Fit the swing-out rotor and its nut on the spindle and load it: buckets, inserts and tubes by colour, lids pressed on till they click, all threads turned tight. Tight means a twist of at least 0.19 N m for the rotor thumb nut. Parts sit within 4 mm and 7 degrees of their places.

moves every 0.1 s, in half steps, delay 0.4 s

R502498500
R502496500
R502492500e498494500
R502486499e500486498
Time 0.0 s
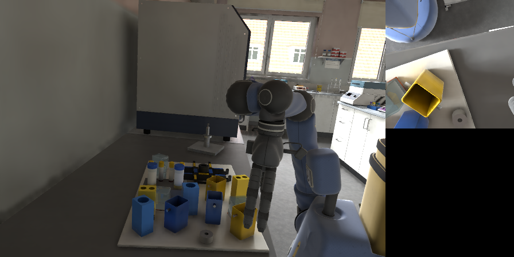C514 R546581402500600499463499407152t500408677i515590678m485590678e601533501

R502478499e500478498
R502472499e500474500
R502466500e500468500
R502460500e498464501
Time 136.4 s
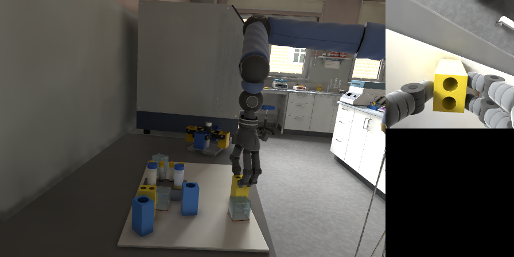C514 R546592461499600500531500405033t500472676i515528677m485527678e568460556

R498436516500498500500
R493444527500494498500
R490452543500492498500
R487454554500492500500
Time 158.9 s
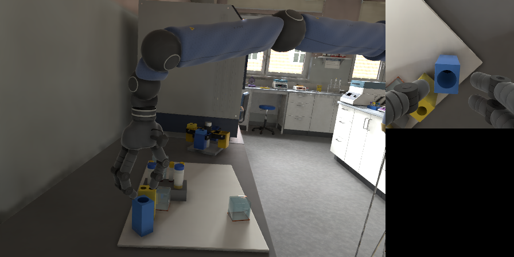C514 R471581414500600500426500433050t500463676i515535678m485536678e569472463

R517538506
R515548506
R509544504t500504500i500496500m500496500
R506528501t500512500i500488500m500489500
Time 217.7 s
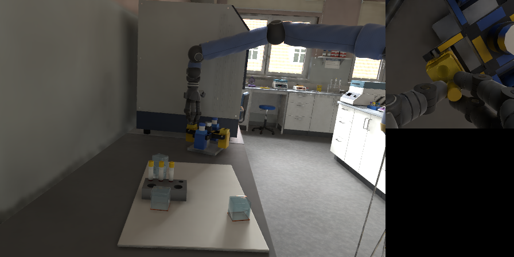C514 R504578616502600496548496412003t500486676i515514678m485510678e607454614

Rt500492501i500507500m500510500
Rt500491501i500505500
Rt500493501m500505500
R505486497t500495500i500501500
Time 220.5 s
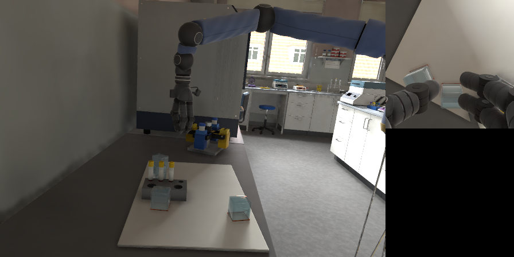C514 R491566510501600499548499412023t500476677i515522678m485522678e577445572

R494524422e477526433
R497530444e483530451
R500530467
R500522484500500502500
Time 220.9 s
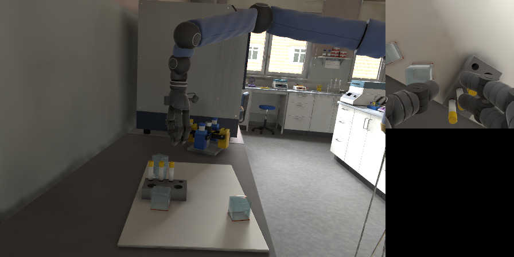C514 R488570483501600501548500412023t500476677i515522678m485522678e567450549

R501510494
R503500497
hold
hold
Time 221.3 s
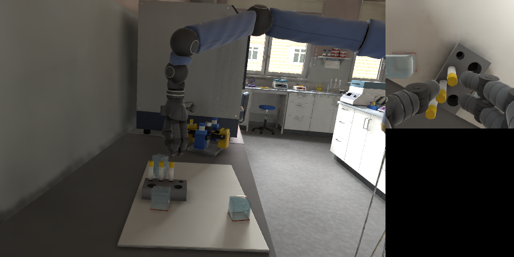C514 R487576475501600501548500412023t500476677i515522678m485522678e565453542

R500518498
R500540498500502500500
R500550498
R500542498t500504500i500496500m500495500
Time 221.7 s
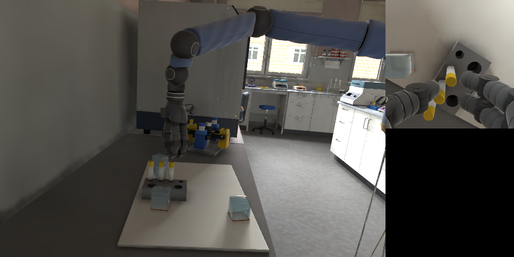C514 R487577474500600500548500412023t500476677i515522678m485522678e565454542

R502526499t500505500i500495500m500494500
R502506499t500505500
Rt500505500i500495500m500494500
R505498497t500505500i500495500m500494500
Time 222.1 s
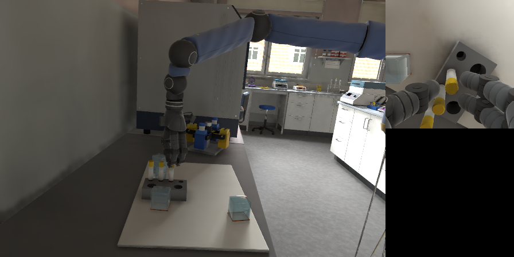C514 R487585474500600500547500412023t500476677i515522678m485522678e564459541

Rt500505500i500495500m500494500
Rt500502500i500495500m500494500
R500498498t500502499i500498499m500498499
Rt500506497i500496498m500496498
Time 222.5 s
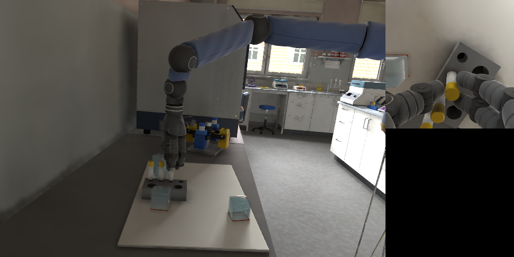C514 R487588475500600500547500412010t500483677i515516678m485515678e564461541

R502494499t500510496i500494497m500494497
R502472499t500510496m500494497
R504448499i500492497m500494497e502470499
R506430501
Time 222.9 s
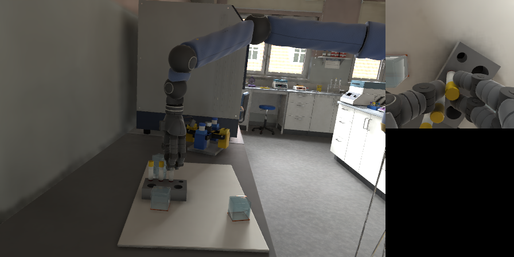C514 R487588474500600500547500412005t500485677i515513678m485511678e564462541

R507422506
R511428515m500495498
R518438527
R525446543
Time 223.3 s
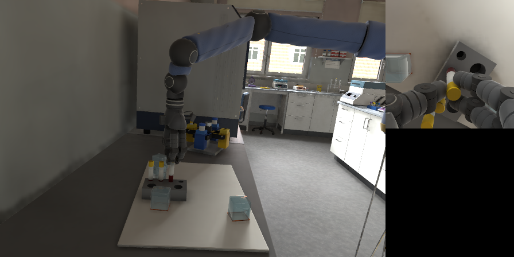C514 R487581475500600500547500412003t500486676i515513678m485510677e564458542

R530452555
R534456564
R540462573e532458563
R546470583e541448569
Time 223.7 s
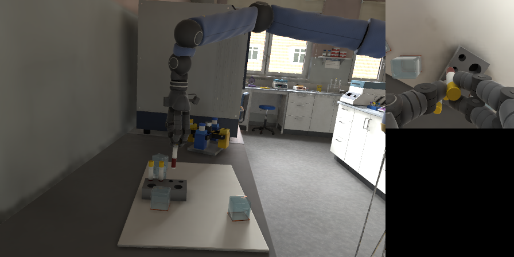C514 R490566481500600500547500412003t500486676i515513678m485510677e568447551

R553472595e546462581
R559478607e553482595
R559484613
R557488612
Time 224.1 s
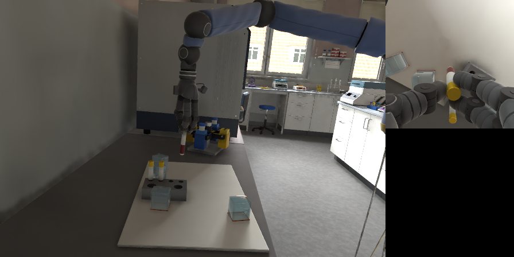C514 R498558497499600500547500412003t500486676i515513678m485510677e576438566

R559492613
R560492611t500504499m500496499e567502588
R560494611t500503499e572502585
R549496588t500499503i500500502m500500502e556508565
